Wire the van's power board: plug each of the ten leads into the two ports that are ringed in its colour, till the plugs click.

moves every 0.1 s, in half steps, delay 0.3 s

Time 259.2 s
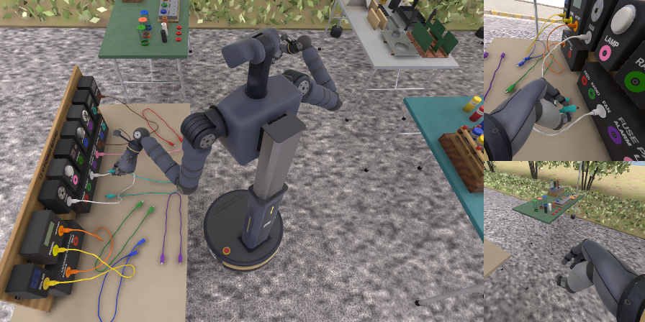C555 R546733575449585485471500596013t515527624i516567626m506543574r490540566l478539560e623739511 L366786431430571497487491599004t515468624i516443625m507456563r490457556l478459551e455772406

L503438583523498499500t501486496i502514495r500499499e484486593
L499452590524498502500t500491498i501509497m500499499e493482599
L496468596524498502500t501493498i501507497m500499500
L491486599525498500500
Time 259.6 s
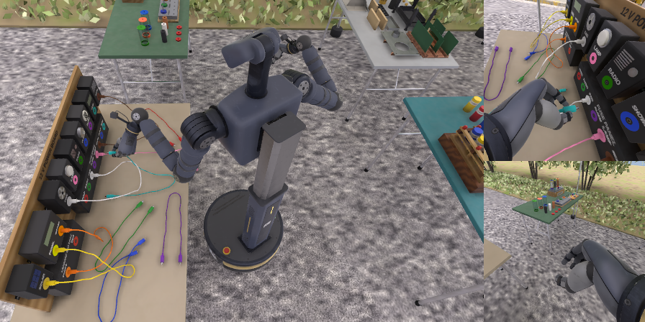C555 R546733575449585485471500596013t515527624i516567626m506543574r490540566l478539560e623739511 L368770446430571507485476596003t515467624i516443626m507456563r490457556l478459551e450771420

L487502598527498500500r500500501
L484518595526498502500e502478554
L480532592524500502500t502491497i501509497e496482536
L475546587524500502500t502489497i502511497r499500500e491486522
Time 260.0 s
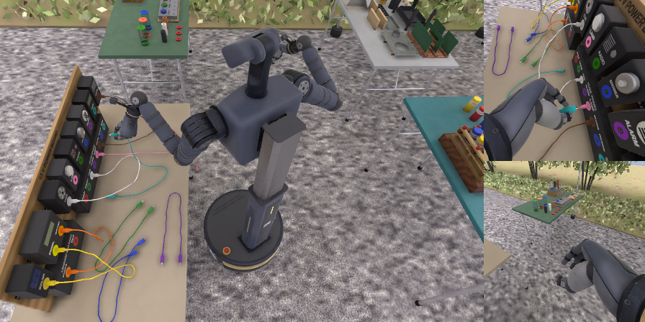C555 R547733575449585485471500596013t515527624i516567626m506543574r490540566l478539560e623739511 L367764464430569517484462591004t515468624i516443625m507455563r490457556l478459551e448766440

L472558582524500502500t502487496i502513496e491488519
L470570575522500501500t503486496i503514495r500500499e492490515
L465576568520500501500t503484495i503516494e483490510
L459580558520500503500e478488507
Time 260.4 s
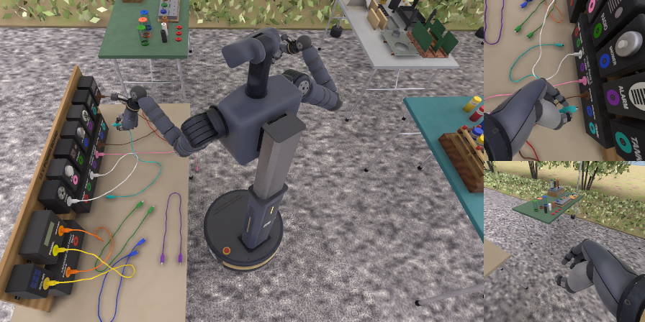C555 R547733575449585485471500596013t515527624i516567626m506543574r490540566l478539560e623739511 L361772487429564529483444581004t515467624i516443625m507455563r490457557l478459551e447762449

L454578549518500502500
L450572536514500501500i501516493
L449562523508500500500
L454542512504500501500
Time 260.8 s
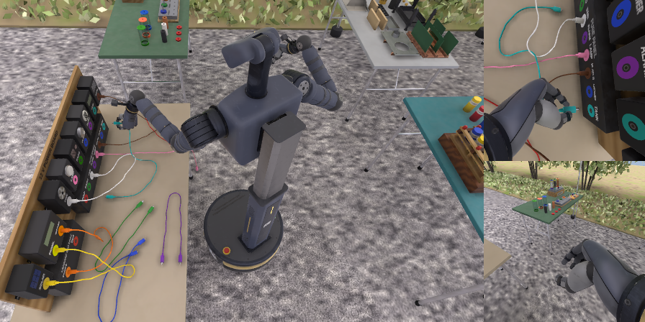C555 R547733575449585485471500596013t515527624i516567626m506543574r490540566l478539560e623739511 L353787501427558537484433572003t515467624i518443626m507455563r490457556l478459551e444759452

L460524503t502483494i503517493
L473510500
L486504497t502486496i503514495
Lt502491498i502509497m500500499
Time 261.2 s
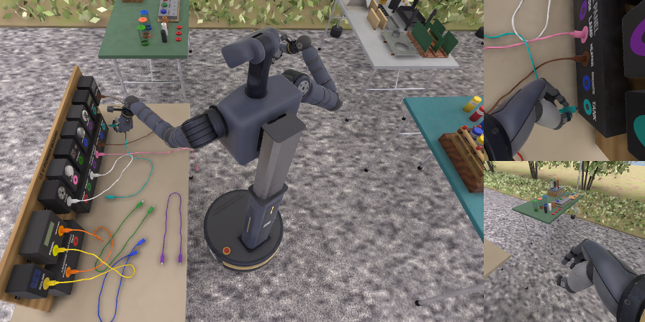C555 R546733575449585485471500596013t515527624i516567626m506543574r490540566l478539560e623739511 L343798506427555540484429568003t515467624i516444625m507455563r490457556l478459551e437754455

Lt502493498i501508497
L500500500i500508497m500501500
Lt502492498
hold
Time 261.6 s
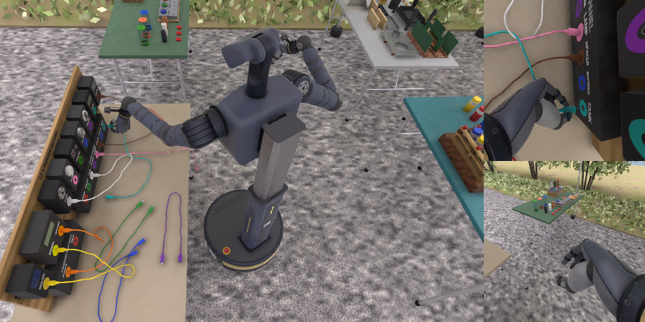C555 R547733575449585485471500596013t515527624i516567626m506543574r490540566l478539560e623739511 L341799506427555540484429568003t514467624i517443625m507454563r490457556l478459551e433752456

hold
L492498498502500492500
L486498497503502486500
L482498498t502491498i501509498
L484500498501500496500i501508498
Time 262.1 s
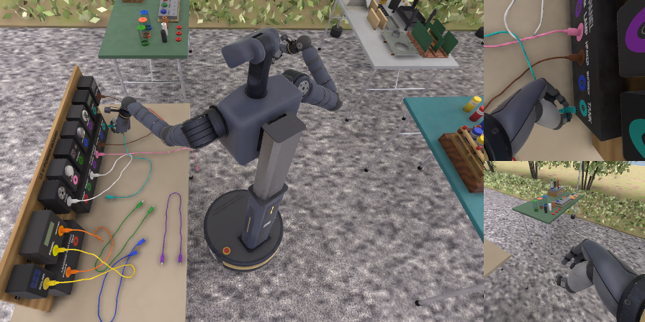C555 R546733575449585485471500596013t515527624i516567626m506543574r490540566l478539560e623739511 L341799506427555540484429568004t514468624i516443625m507455563r490457556l478459551e433751456

L486500499501498496500t502492498r500500501
L490498500501496496500t502491498i502509497
Lt503490498i502510497
Lt503489497i502512496r500500499
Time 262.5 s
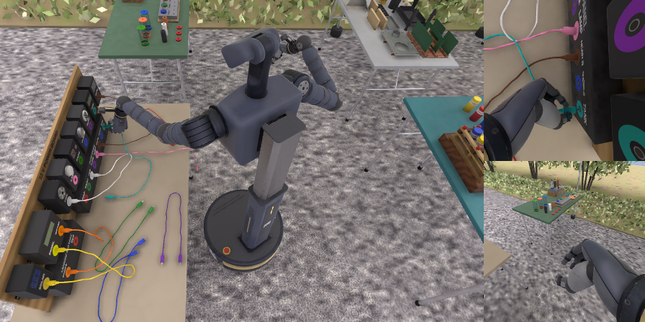C555 R546733575449585485471500596013t515527624i516567626m506543574r490540566l478539560e623739511 L338799506431559542480429567003t514467624i516443626m507455563r490457556l478459551e429748457

Lt503487496i502514495
Lt503485496i502516494
Lt504482494i503520492
L494500501t505479492i504523490
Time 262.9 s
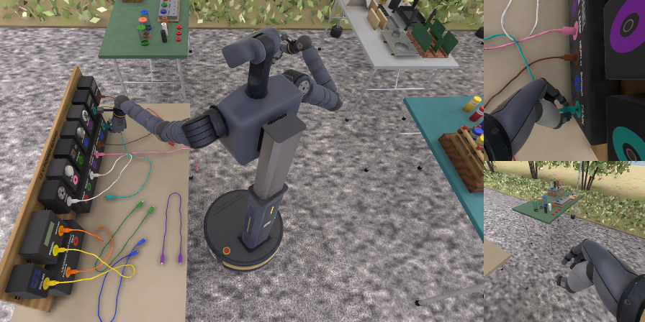C555 R547733575449585485471500596013t515527624i516567626m506543574r490540566l478539560e623739511 L337799506431560541477429567003t513467624i516443626m507455563r490457557l478459551e428746458

L492500500t505478492i504524490
L490498500
L485496501
L481494504
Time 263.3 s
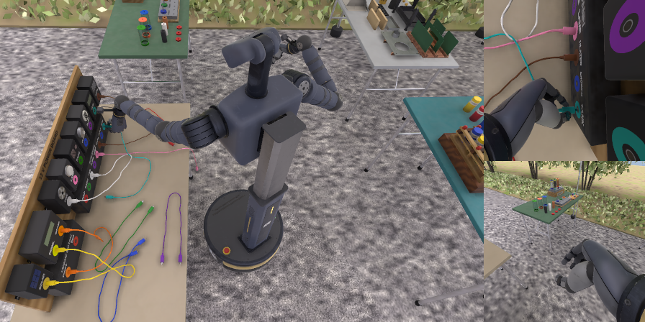C555 R547733575449585485471500596013t515527624i516567626m506543574r490540566l478539560e623739511 L337799505431560541477429567001t512466624i516443626m507455563r490457556l478459551e428746458

L478492505
L478492505
hold
hold
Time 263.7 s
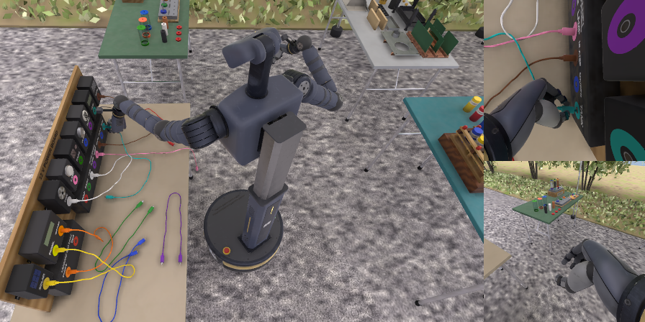C555 R547733575449585485471500596013t515527624i516567626m506543574r490540566l478539560e623739511 L336799505432561540477429567000t511463623i519442627m507455563r490457556l478459551e427745458

hold
L481490510
L478488513
L478488513
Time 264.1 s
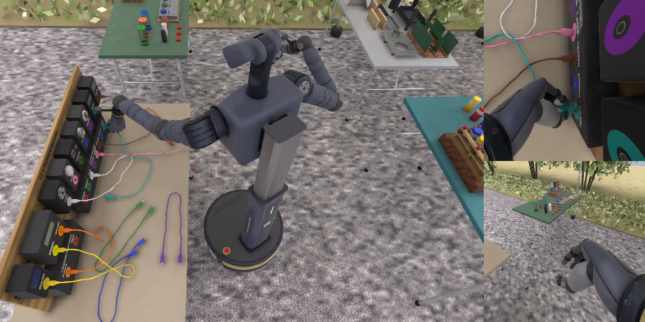C555 R547733574449585485471500596013t515527624i516567626m506543574r490540566l478539560e623739511 L336799505432561540476430567000t509461622i519441627m507455563r490457556l478459551e426744458

L477488511
L477490511
hold
hold
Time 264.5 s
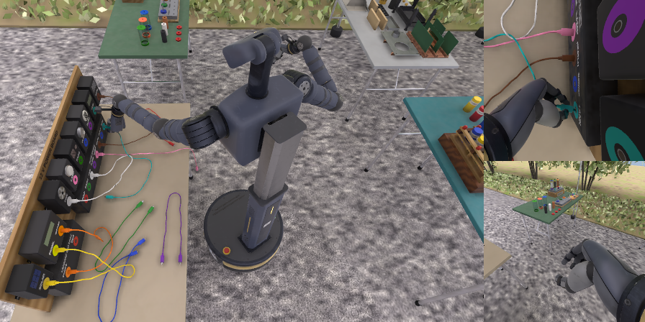C555 R547733574449585485471500596013t515527624i516567626m506543574r490540566l478539560e623739511 L336799505432562540476430567000t509459622i518439627m507455563r490457556l478459551e425743459

L476488515
L475486517
L474486516
hold
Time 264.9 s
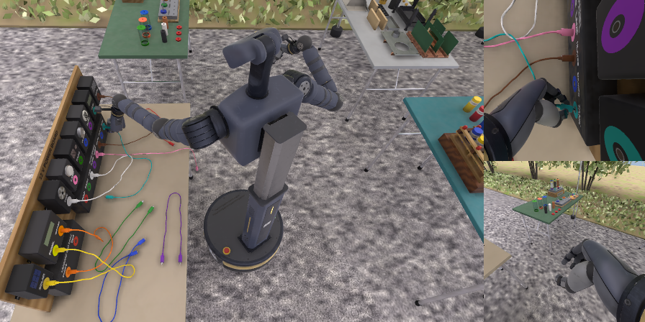C555 R547733574449585485471500596013t515527624i516567626m506543574r490540566l478539560e623739511 L336799505432562540475430567000t510458622i518438628m507455563r490457556l478459551e425743459

hold
L472486516
L471484520503502507500
L471484520
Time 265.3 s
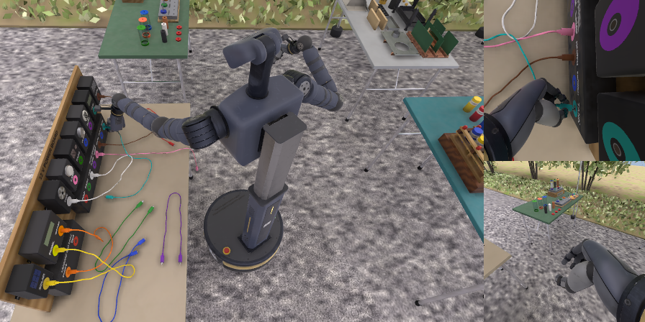C555 R547733574449585485471500596013t515527624i516567626m506543574r490540566l478539560e623739511 L335798506433562539475431567000t510456621i518436628m507455563r490457556l478459551e424741459

L469486517
hold
Lt505491496i503534487m500499500
hold
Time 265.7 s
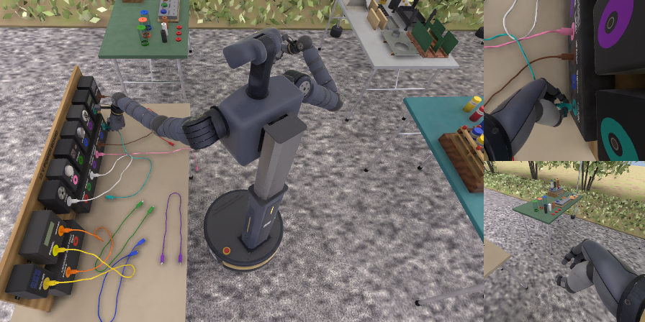C555 R547733574449585485471499596013t515527624i516567626m506543574r490540566l478539560e623739511 L335798507433563539475431568000t511455621i517434628m507455563r490457556l478459551e423740460

hold
R494500501 L474488506
hold
hold
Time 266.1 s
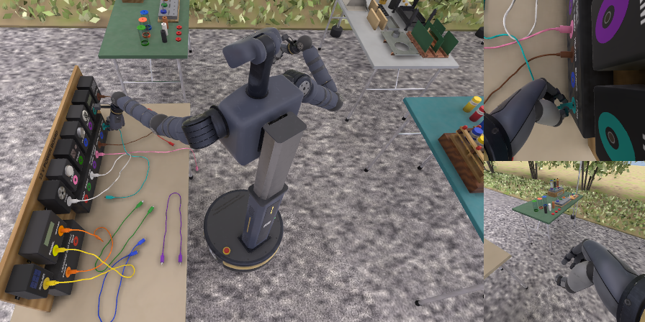C555 R547733574449585485471500596013t515527624i516567626m506543574r490540566l478539560e623739511 L335797508433563539475431568000t514456621i515434628m507455563r490457556l478459551e423739461

L476490505i505532488
L484496500501500504500t501495498i502516496
R496500501 L493502496501500502500t500501500i500499500
L497508493500500500500t500501500i500498500
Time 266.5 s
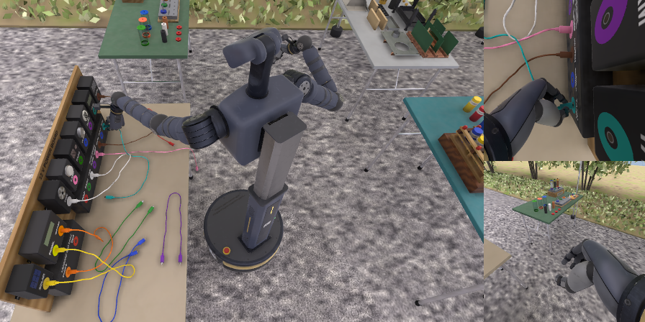C555 R547733574449585485471500596013t515527624i516567626m506543574r490540566l478539560e623739511 L335797508433563539475431568000t514456621i515434628m507455563r490457556l478459551e423739461

L502512490t500502500i500497500
L503508495t501503500i500497499
L507506497499500504500t502510502i500495499m500501503r500501502l500501501
L514504501499502514500t503513502i500499498m500501504r500503504l500501503
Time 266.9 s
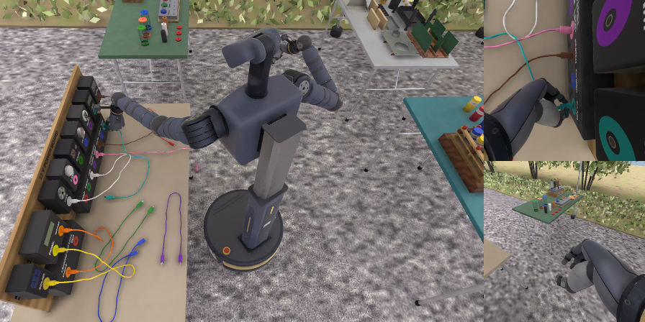C555 R547733575449585485471500596013t515527624i516567626m506543574r490540566l478539560e623739511 L335798507433563539475431567000t513457621i515432628m507455563r490457556l478459551e424741460

L523504506498502524500t503515503i500503499m499502507r500502506l501503504e559546502
L531504507499502529500t501507502i500505499m499501507r500501504l501501505e581544515
L532502505497500528500t500501501m499500506r500500502e583532522
L522502501497500522500i500503499m500500504r500500502l500500502e561520519
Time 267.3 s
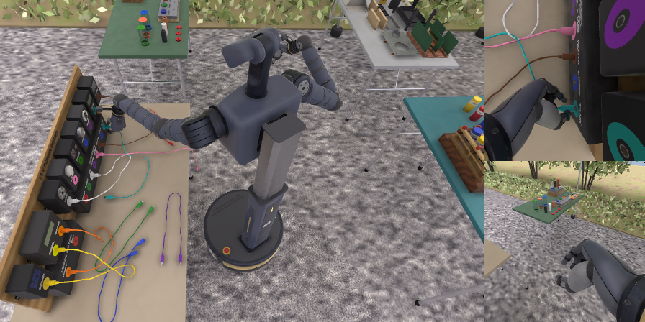C555 R546733575449585485471500596013t515527624i516567626m506543574r490540566l478539560e623739511 L336799506430560539478430568009t514466623i515429627m507455565r490458558l478459552e427745459

L513502499499500512500l500500502e538508513
Lm500500502r500500502e517502506
L500500498500500502500r500500502l500500502
Lr500500502
